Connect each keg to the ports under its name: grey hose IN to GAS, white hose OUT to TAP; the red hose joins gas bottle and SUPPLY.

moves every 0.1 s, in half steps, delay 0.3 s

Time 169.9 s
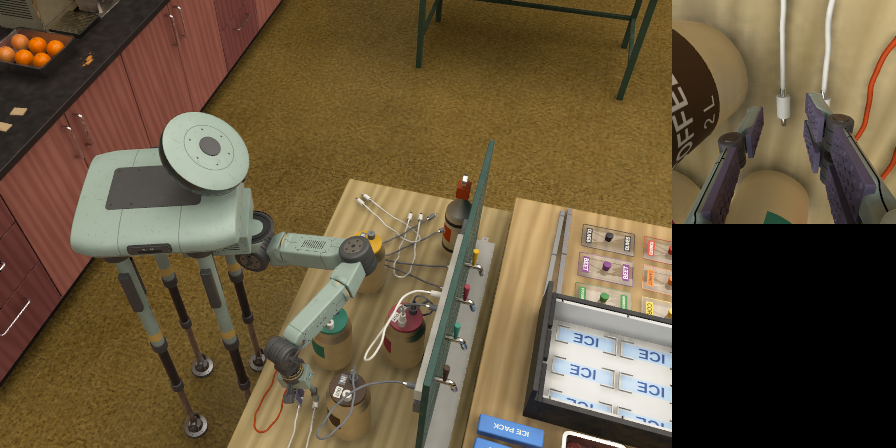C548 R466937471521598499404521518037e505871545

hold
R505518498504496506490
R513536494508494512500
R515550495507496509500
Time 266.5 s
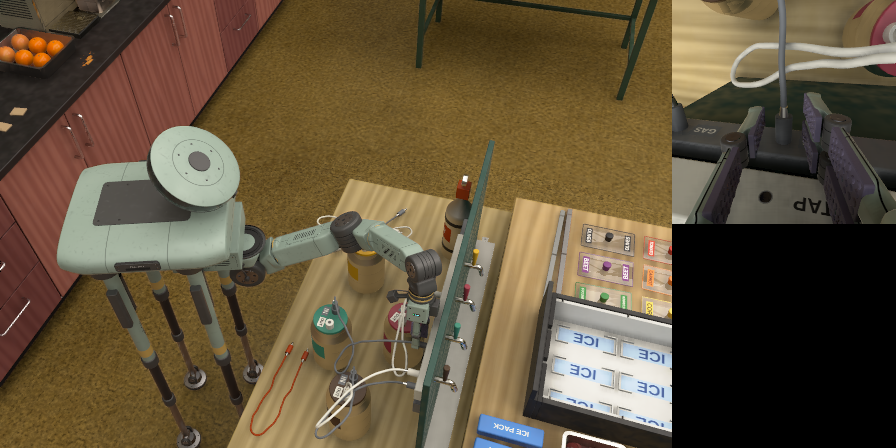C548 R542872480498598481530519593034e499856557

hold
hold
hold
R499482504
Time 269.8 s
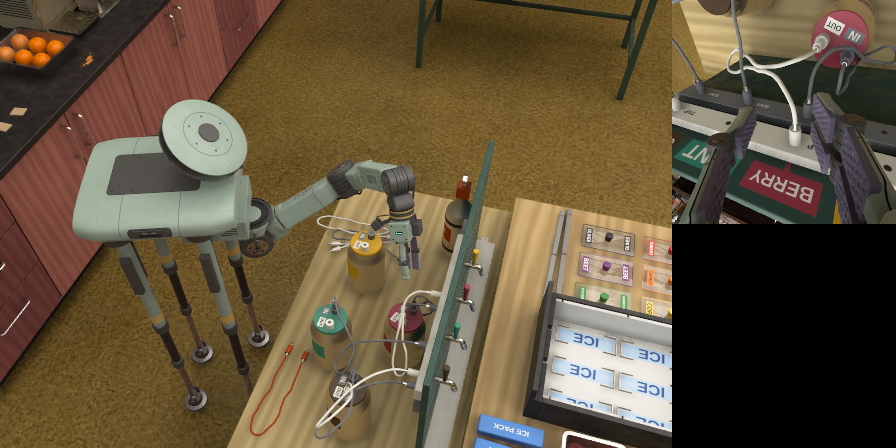C548 R538847520511589456533538586050e498850608

B506543500
B506543500
B506544500
B506545500
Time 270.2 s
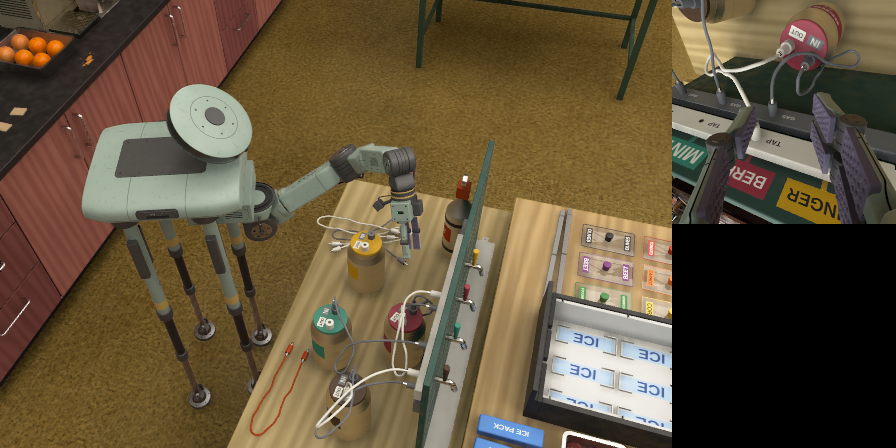C548 R540847538511589456533538586050e500850626

B506545500
B506545500
B506544500
B506544500
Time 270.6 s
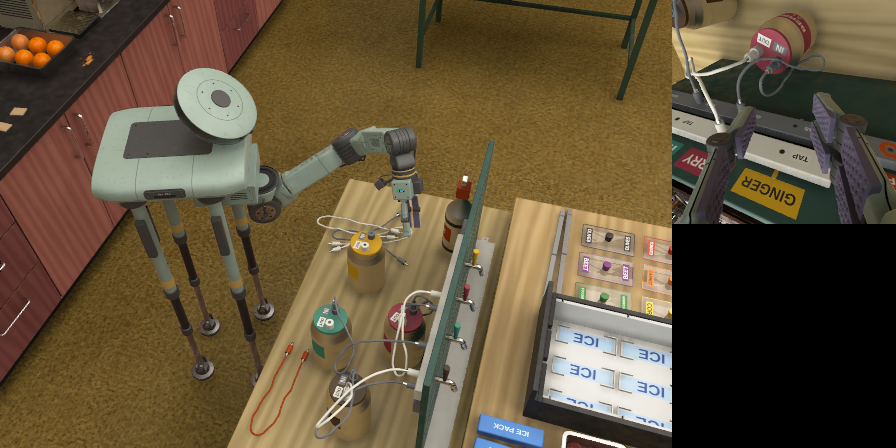C548 R542847558511589456533538586050e502850646

B506545500
B506543500
R500500500 B506542500
B506540500
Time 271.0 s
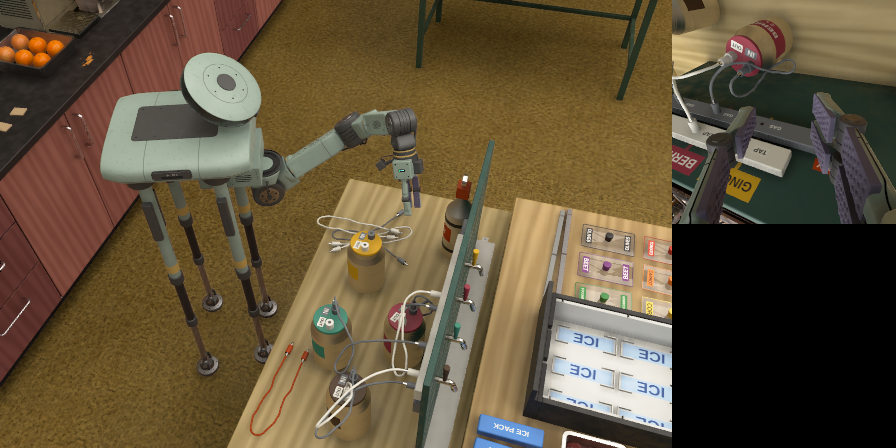C548 R544847578511589456533538586050e504850665

B505540500
B505538500
B505537500
B505534500
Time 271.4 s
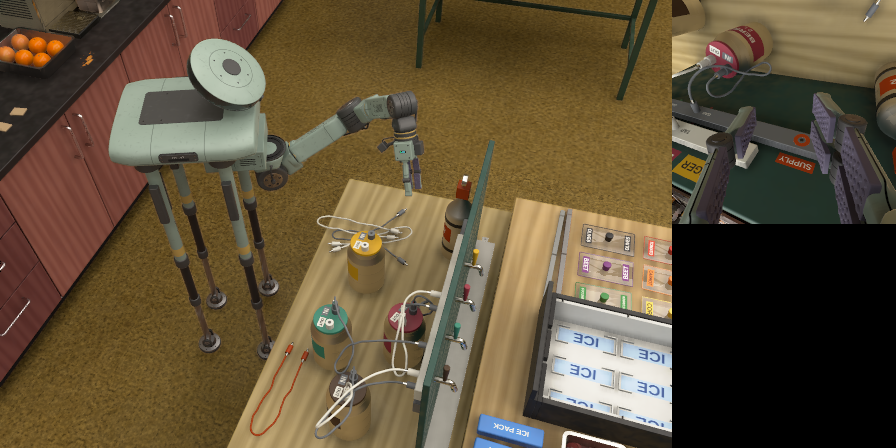C548 R546847596511589456533538586050e505850683

B504531500
B504529500
B504527500
B503525501
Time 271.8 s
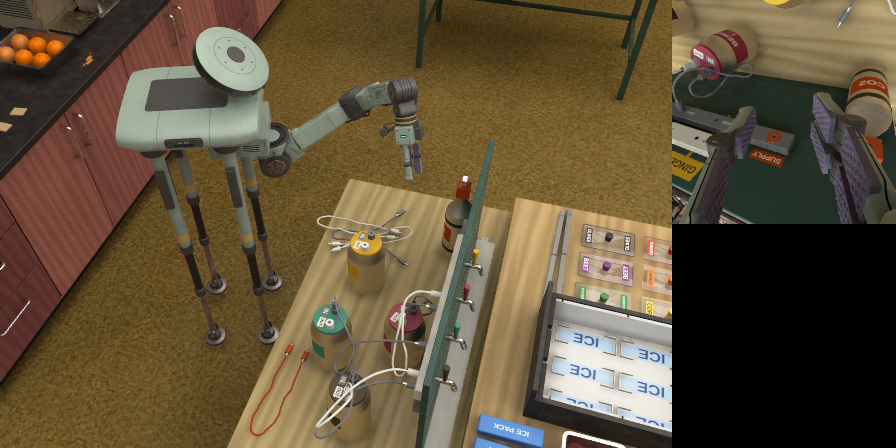C548 R547847611511589456533538586050e507850699

B503522500
B503519500
B502515500
B501513500
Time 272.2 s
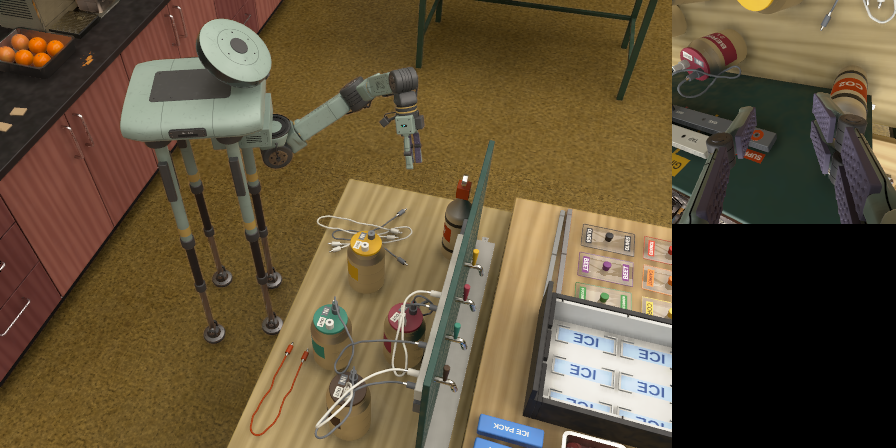C548 R548847622511589456533538586050e508850710

B501510500
B501507500
hold
hold
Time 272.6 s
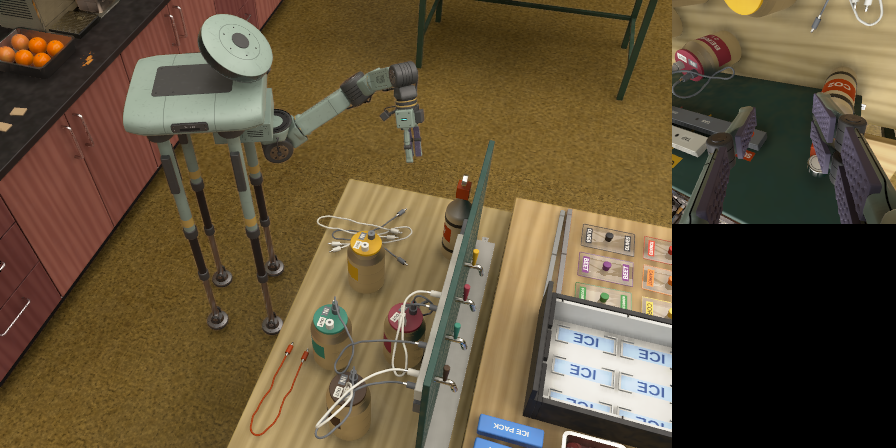C548 R548846628511589456533538586050e508850716

hold
hold
hold
R489500511489500496500
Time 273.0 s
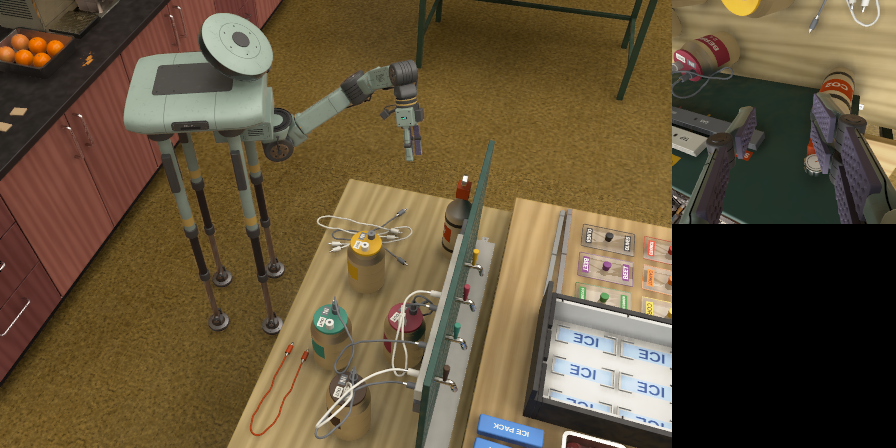C548 R549847629511589456533538586050e508850716

R480506524479500492500
R475534542479500492500
R473568548485504494500
R479590543499508497500
R486598535513508501500
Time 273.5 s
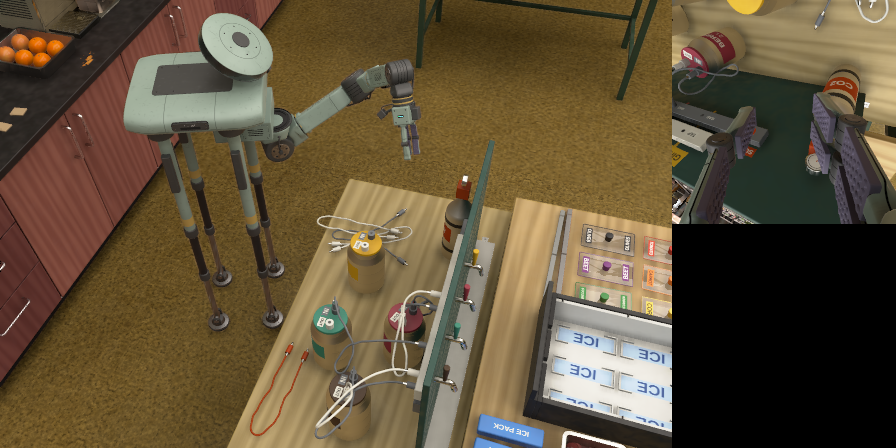C548 R546848632515584448535544583050e509856731

R491604529522508504500
R493604525526506506500
R494602521526504504500
R493602519526502504500
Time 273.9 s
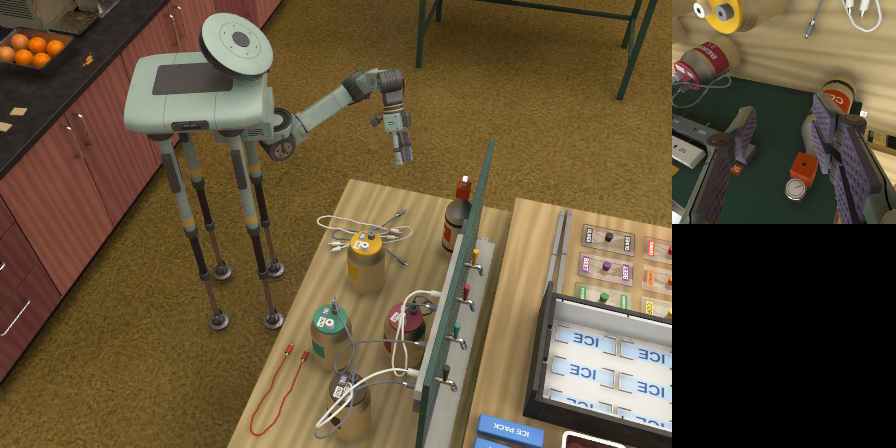C548 R542868641514585449539542582050e510868743

R492602514526500504500
R491604512526500504500
R490604509526498504500
R487604506525494503500
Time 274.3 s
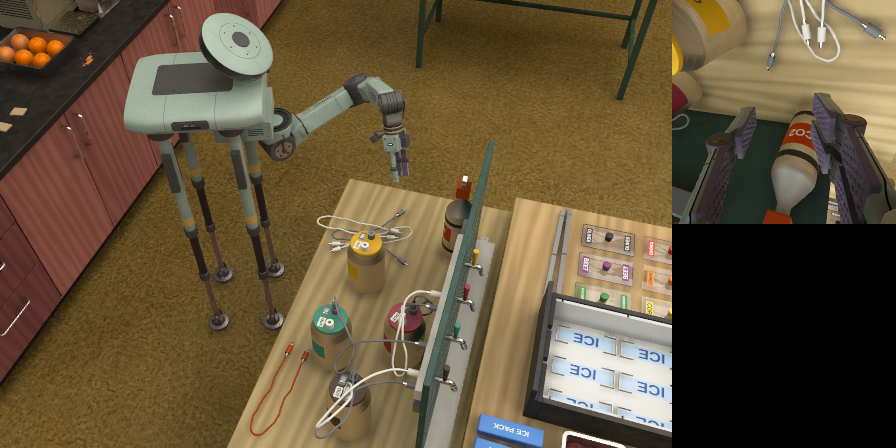C548 R540890645510594466540527588050e511873744

R484602502522492500500
R483602500518492498500
R482594497513494499500
R482582495510494497500
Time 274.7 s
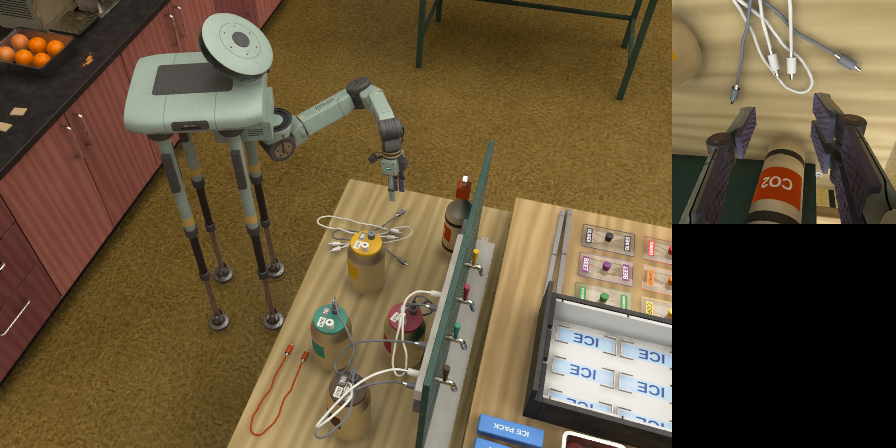C548 R538914647509598485537511592050e513876741

R487560495504494495500
R491542495501496496500
R496522499
hold
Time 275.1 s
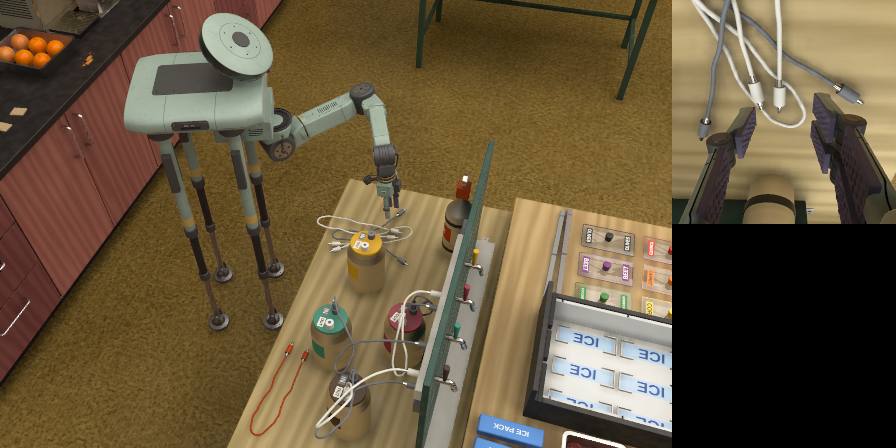C548 R534933646512599495532501595050e515880739

hold
hold
R506516496502502505477
R509534493506506513500
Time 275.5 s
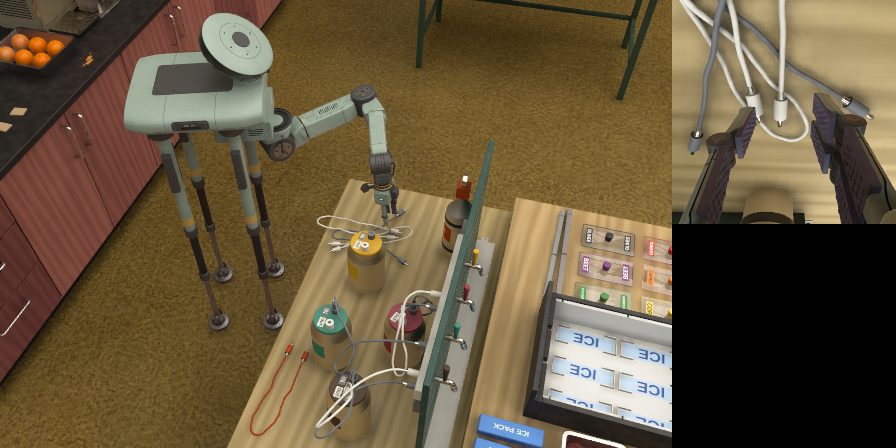C548 R533937646513599495531500595050e515881738

R508548495504506512500
R507552498502504507500
R504542501
R502528501
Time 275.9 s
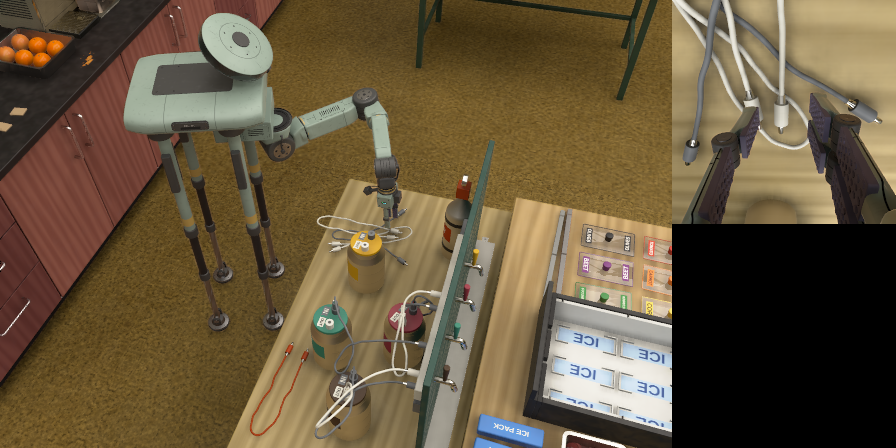C548 R535944645506600498534500594037e517885736

R502516501
R502510501
hold
hold
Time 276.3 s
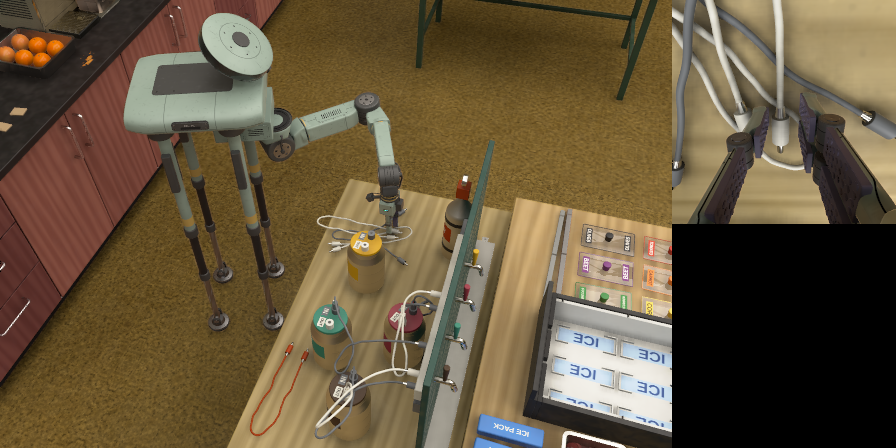C548 R536951645505600498535500594027e518888736

R500498500500500500473
hold
R500500500
hold
hold
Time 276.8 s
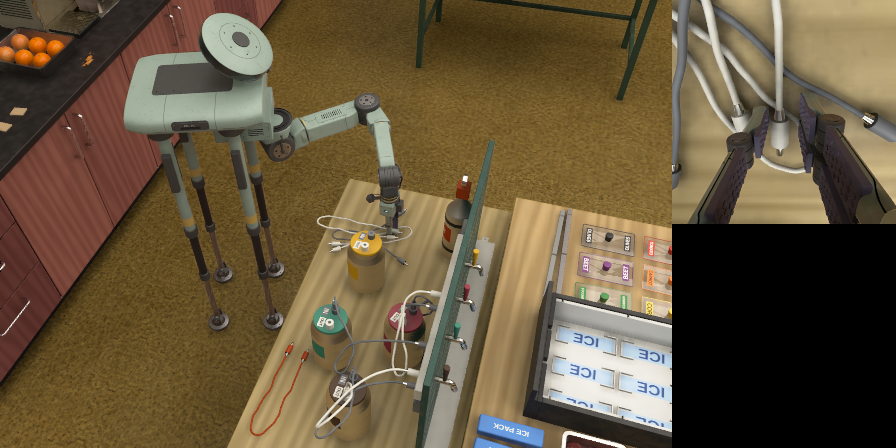C548 R536951645505600498535500594026e518889736

hold
hold
hold
R500488500
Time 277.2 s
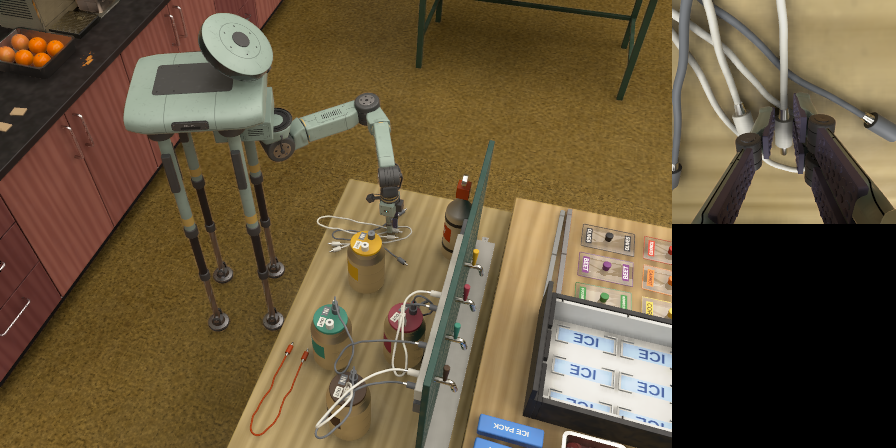C548 R536951645505600498535500594016e518889736

R500474500502498501500
R497454501503494503500
R496434500503488508500
R491416501504478517500
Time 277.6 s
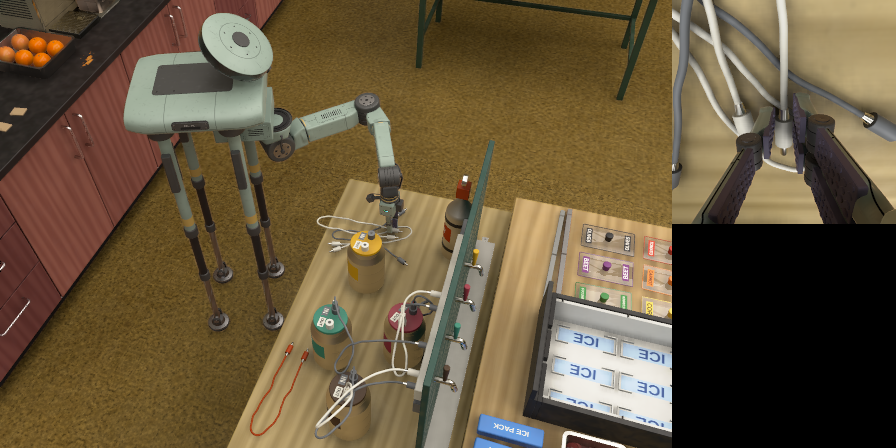C548 R536949645505600498534500594015e518887735

R487408501504468523500
R484402502505464526500
R483404504505462527500
R483402506502462529500
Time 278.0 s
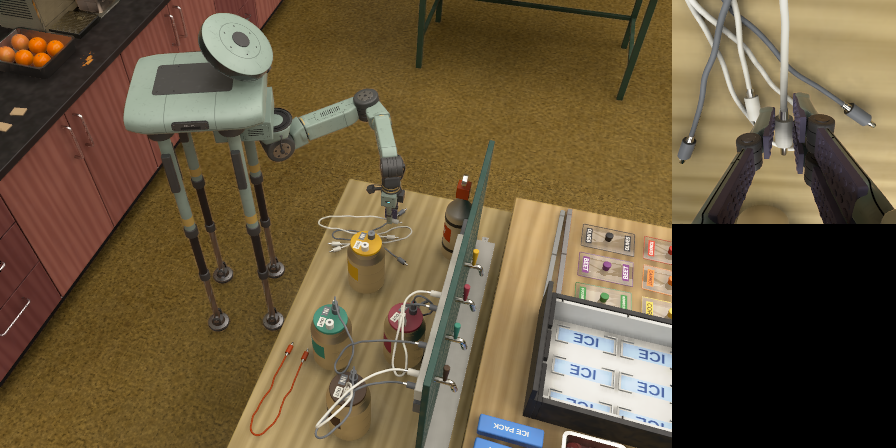C548 R534934645496600500522500598015e517879733

R485404507500462528500
R485404507498462527500
R485404507496462526500
R484404509492462527500
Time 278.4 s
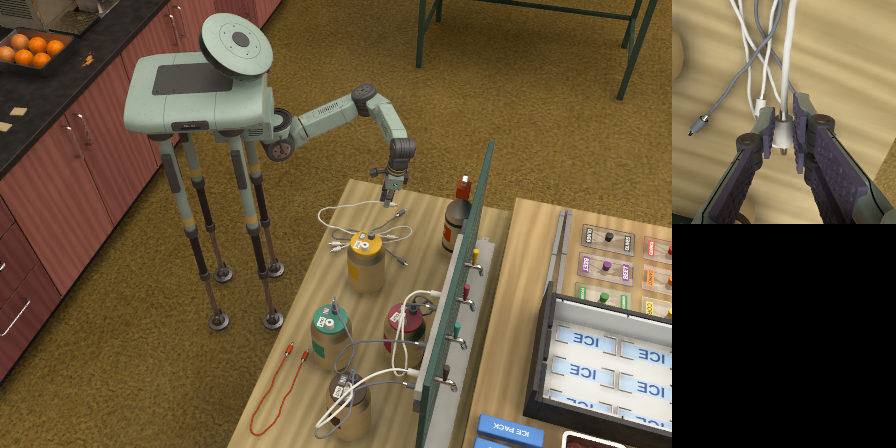C548 R531913646477597498494500600015e516872731

R483404511492462527500e481472521
R483402511490464526500e477470526
R481402510489464524500
R481406510487464523500
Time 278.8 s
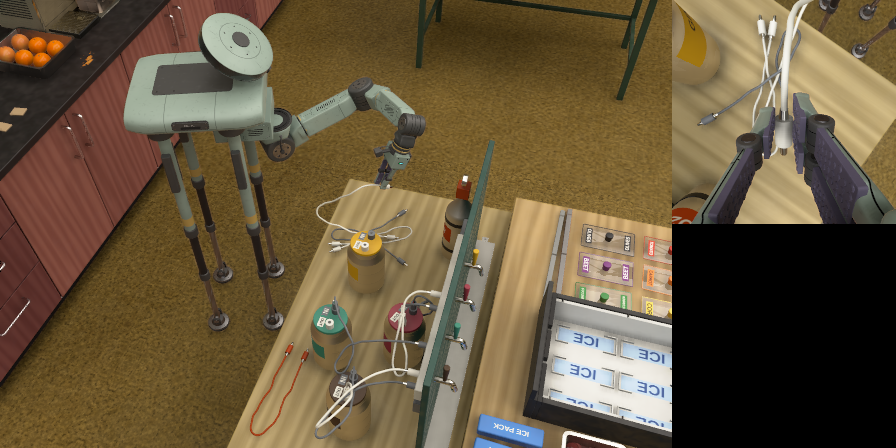C548 R527892648460591485466500594015e513866734

R482406513485462522500
R482406513483464521500
R480404512481464521500
R480404512480464518500e481504540
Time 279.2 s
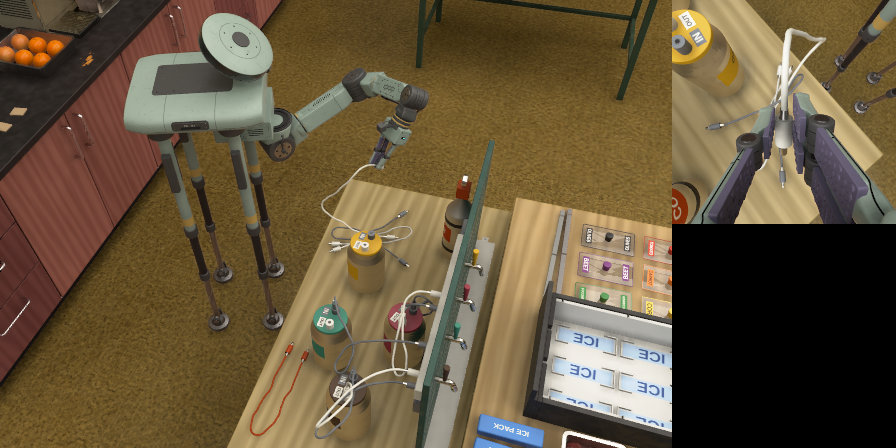C548 R523870650452581465441500581015e507861740

R480404514478464517500e475504544
R480406514476464517500e475506544
R478406513477464515500e475508542
R480406514476466512500
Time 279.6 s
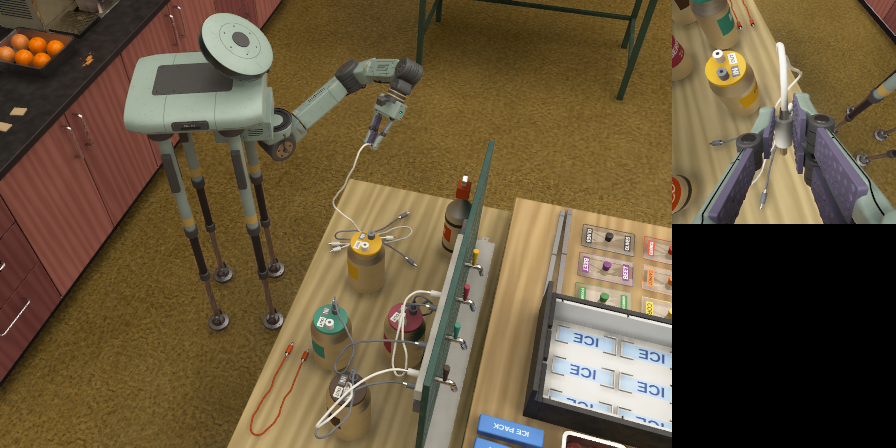C548 R519849653455568442421500562015e501859750

R478408513474466512500
R479416511477468509500
R481426510480472507500
R486444508483480504500
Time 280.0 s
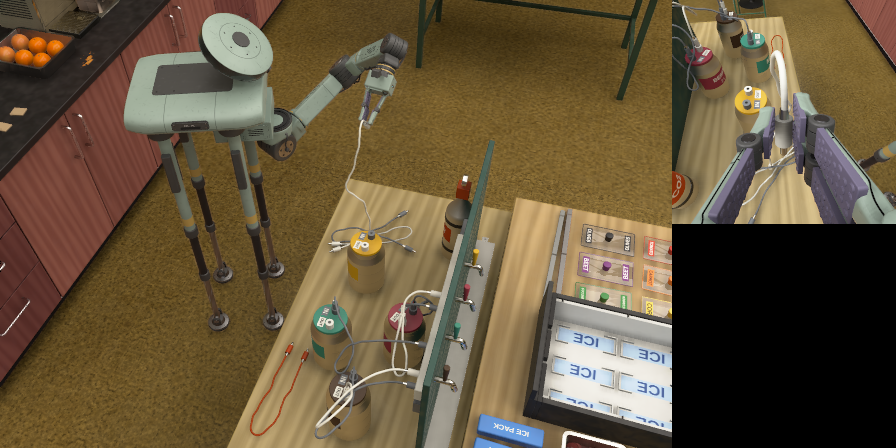C548 R514829656467552421408500538015e494859759

R492464505489486502500
R497482503493492502500
hold
hold
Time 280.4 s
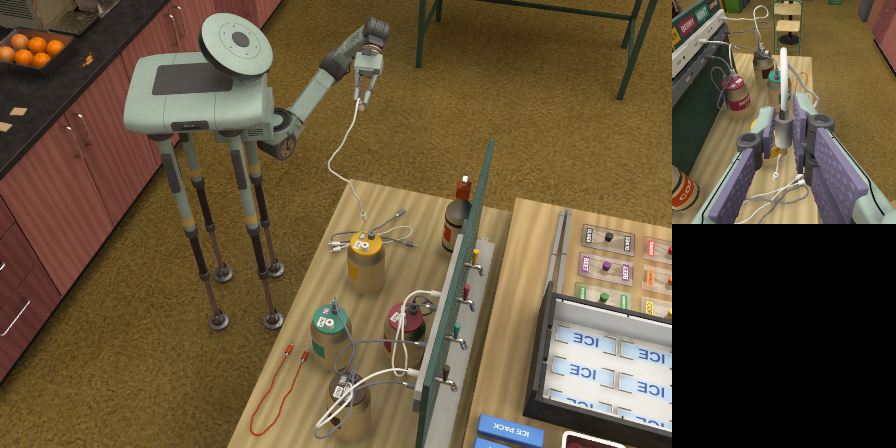C548 R510814658481539410402500520015e487856765

hold
R500500500
hold
hold
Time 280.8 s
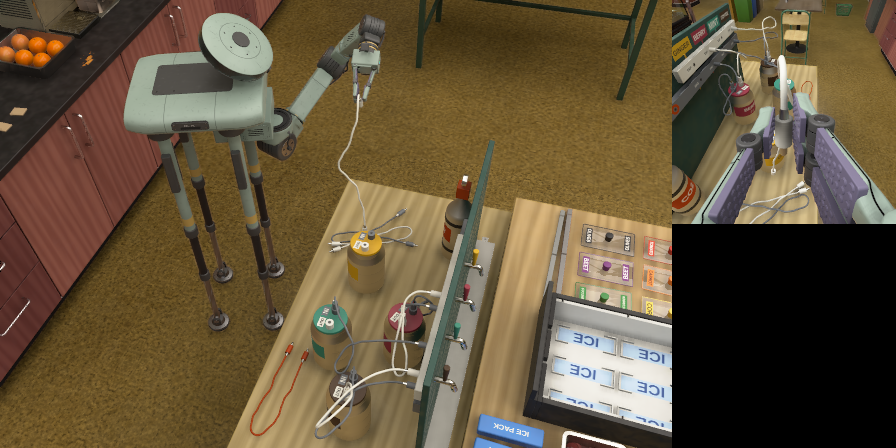C548 R510813658483538409402500518015e486856765

hold
hold
hold
hold
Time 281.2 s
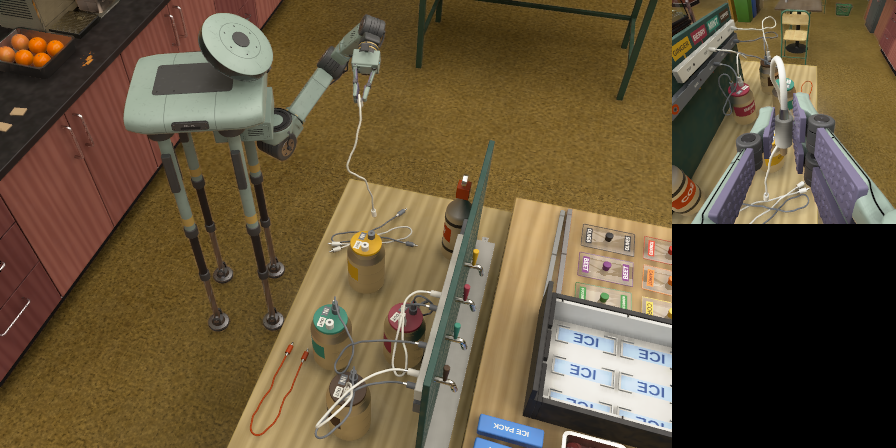C548 R510813658483538409402500518015e486856765

hold
hold
hold
hold
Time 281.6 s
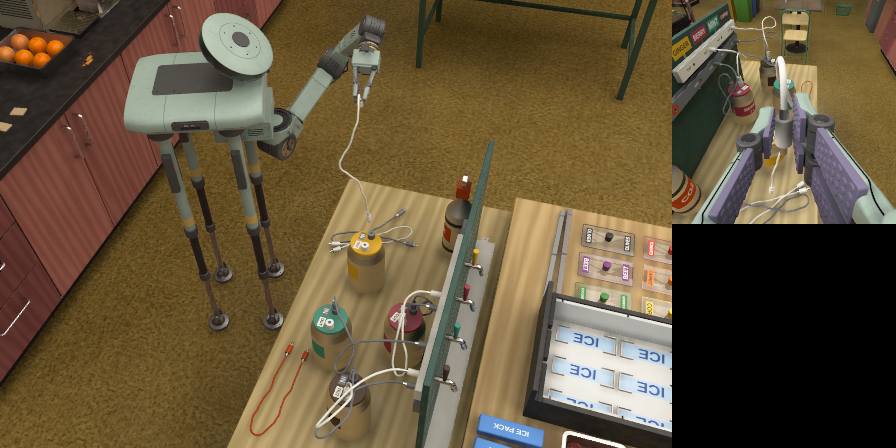C548 R510813658483538409402500518015e486856765

hold
hold
hold
hold
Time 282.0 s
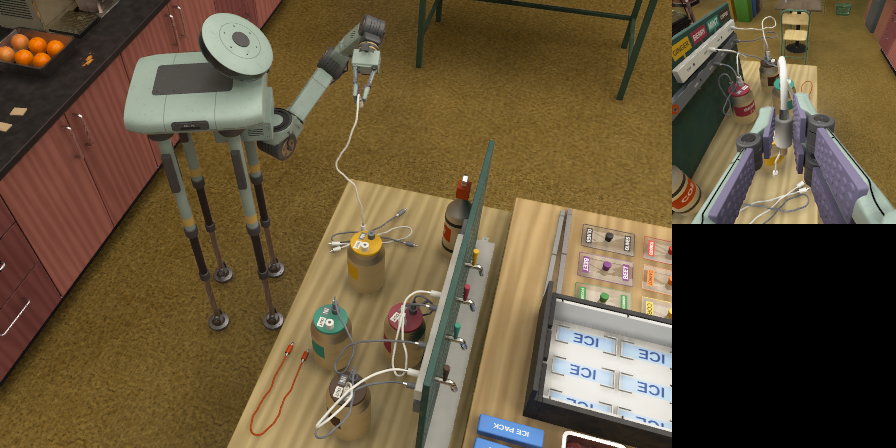C548 R510813658483538409402500518015e486856765

R494512476498494499500
R485526449498488499500e495502507
R476540422500482500500e497498501
R473546408501478498500e505494491
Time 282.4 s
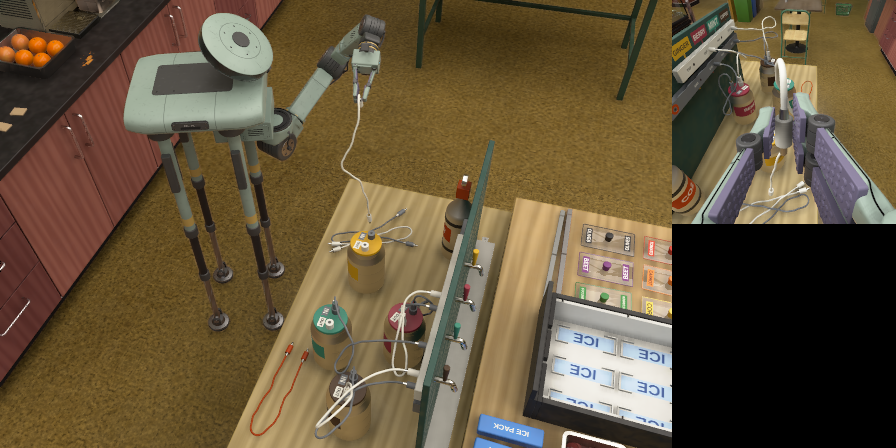C548 R510813658484537409402500518015e486856765

R468554398503478497500e517490477
R468552398504482495500e532490461
R468552398505484493500e542488445
R466554397505486491500e545486434
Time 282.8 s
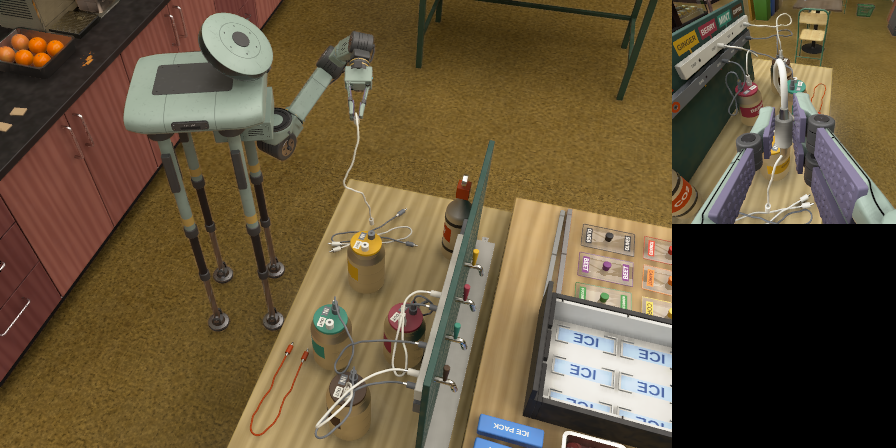C548 R505822640497538408400501504015e487855763

R465556401505486491500e542484428
R462558402504486489500e543484420
R457560404501486487500e542486413
R453564409501486487500e542492402
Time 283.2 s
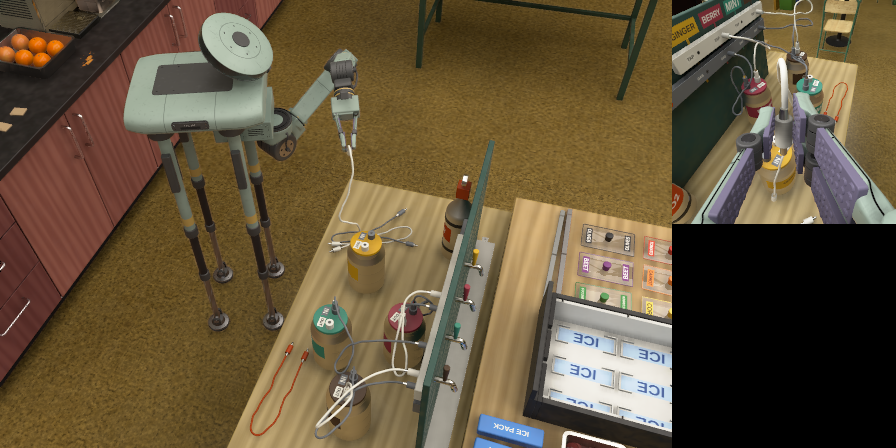C548 R498834618509543410400506493015e497852750

R449566414499484487500e542500390
R445568415497484486500e543508371
R443568420494482487500e540518357
R439570425492482486500e532530339
